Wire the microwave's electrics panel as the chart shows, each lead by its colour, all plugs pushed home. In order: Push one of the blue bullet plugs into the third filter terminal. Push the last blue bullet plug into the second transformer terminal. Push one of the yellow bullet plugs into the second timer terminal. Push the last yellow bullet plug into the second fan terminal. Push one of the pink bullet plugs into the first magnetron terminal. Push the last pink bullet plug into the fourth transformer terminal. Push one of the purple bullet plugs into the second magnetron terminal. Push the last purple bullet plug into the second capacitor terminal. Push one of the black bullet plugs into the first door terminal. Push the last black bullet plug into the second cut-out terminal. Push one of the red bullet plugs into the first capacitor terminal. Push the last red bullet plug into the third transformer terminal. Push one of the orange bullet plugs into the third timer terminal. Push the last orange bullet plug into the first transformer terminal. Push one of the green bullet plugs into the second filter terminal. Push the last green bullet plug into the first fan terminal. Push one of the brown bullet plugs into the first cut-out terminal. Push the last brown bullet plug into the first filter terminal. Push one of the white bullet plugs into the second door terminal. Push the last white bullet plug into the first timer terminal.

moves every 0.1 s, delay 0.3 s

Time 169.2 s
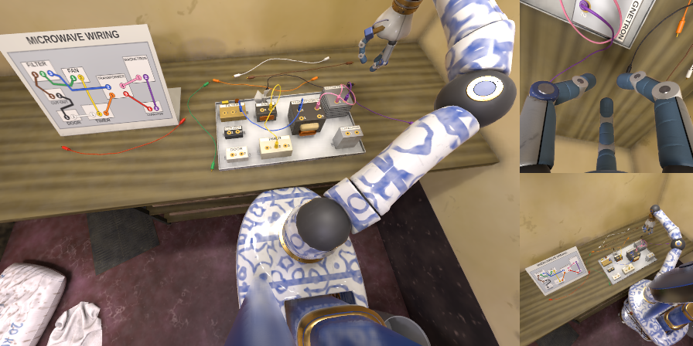C566 R590609394500600503494497600029t500478647i520511646m480512647e590566315 E493566

R545525477500468500500
R545525477499469500500e514511481
R545526477500469500500
R544526477500469500500e511510484
R542526478501470500500e510511486
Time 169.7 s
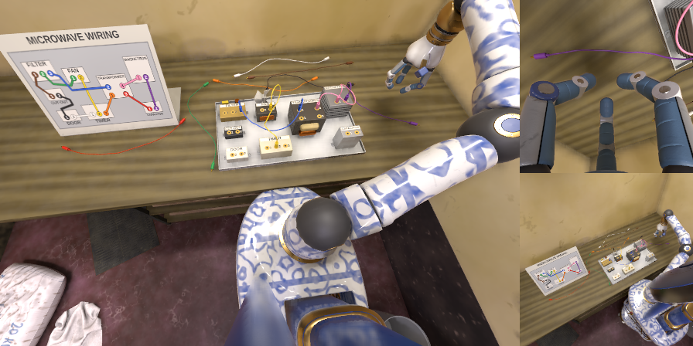C566 R614620382497600503440496580029t500478647i520511646m480512647e603574302 E493566

R536525482501474499500
R523523488500482499500e506510493
R511519494500490499500e502501495
R503510499
hold
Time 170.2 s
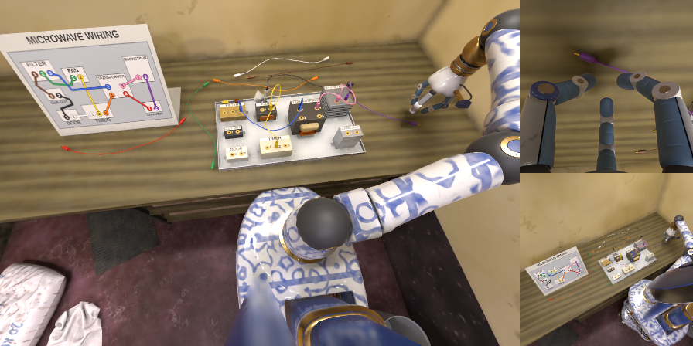C566 R635634371496600502408495540029t500478647i520511646m480512647e609580295 E493566

hold
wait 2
R500500500
Rt500486500i497498500m503498500
hold
Rt500486500
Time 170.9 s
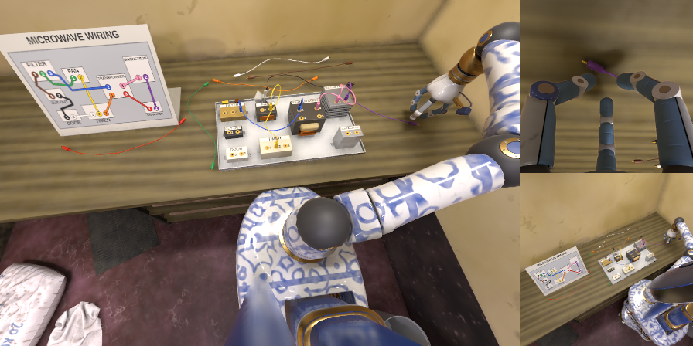C566 R637638370496600502406496535029t500478647i520511646m480512647e609581294 E493566

hold
hold
hold
hold
hold
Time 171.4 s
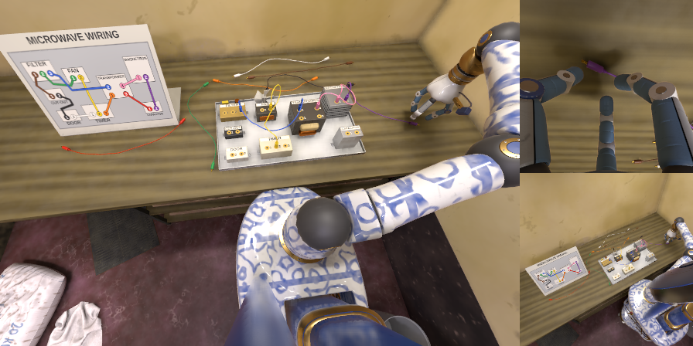C566 R637638370496600502406496535036t500461647i517510646m483510647e609581294 E493566

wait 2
R499506499500497500500
R499512498500494500500
R500516498500493500500
R500517499500494500500
R499516499500496500500
R500512500
R500506500
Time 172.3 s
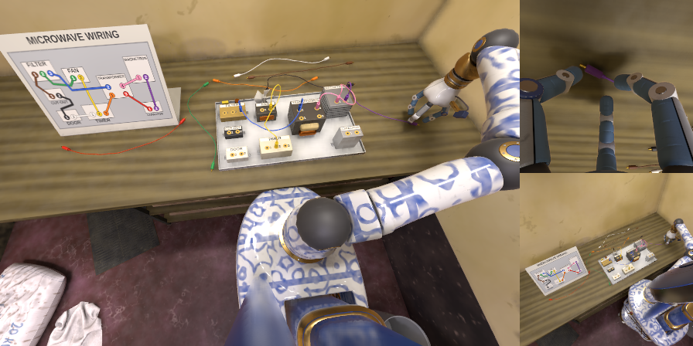C566 R636642370496600501404496528036t500460647i517510646m483510647e610583293 E493566

Rt500501499
hold
Rt500502499
Rt500503500
Rt500500501i493496501m507496501
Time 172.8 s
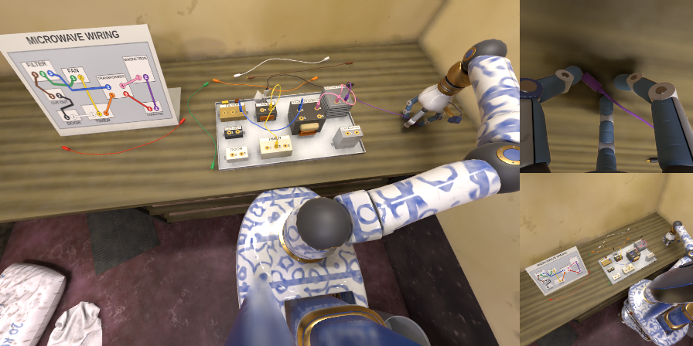C566 R636647370496600501403496525036t500460646i517510646m483510647e611585292 E493566

Rt500500501
Rt500499501i493496500m507496500
Rt500499501i494497499m506496499
Rt500498501
hold
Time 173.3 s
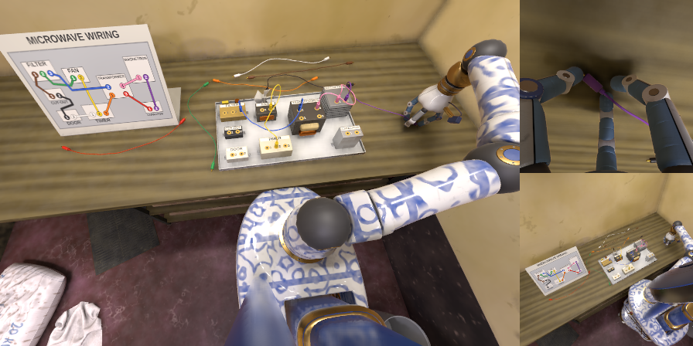C566 R636647370496600501403496525028t500462647i511507647m488507648e611585292 E493566

Rt500498500
Rt500499499
Rt500499498
hold
Rt500500499
Rt500501500
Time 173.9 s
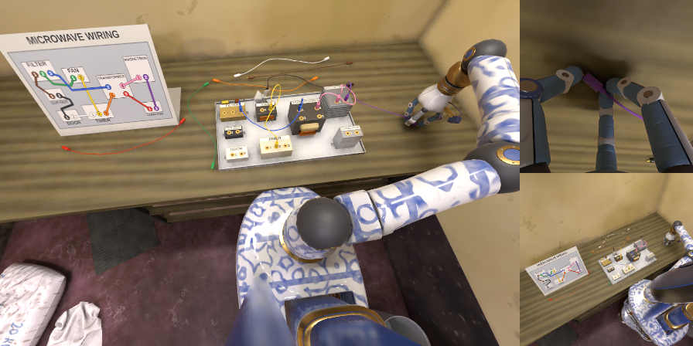C566 R636647370496600501403496525022t500460646i507504647m492504647e611585292 E493566

Rt500503502
Rt500504503
R499500500499500496500
R498500500497500490500
R497500501495500483500t500500499
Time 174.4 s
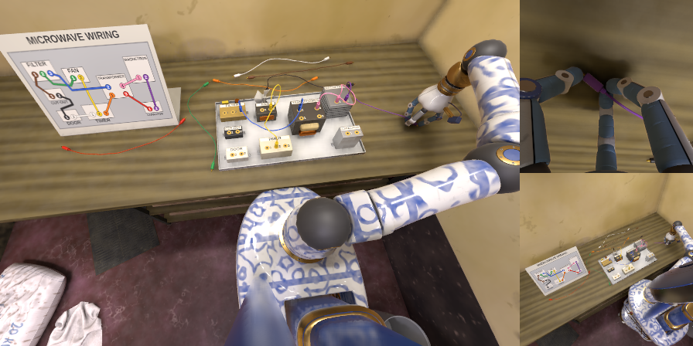C566 R636648370496600501403496525021t500462646i507504647m492504647e611585292 E493566

R496500502494500477500t500498498
R496500501493500474500t500497499m501500499
R496500501493500473500m501500499
R496500501492500472500
R496501501493501473500
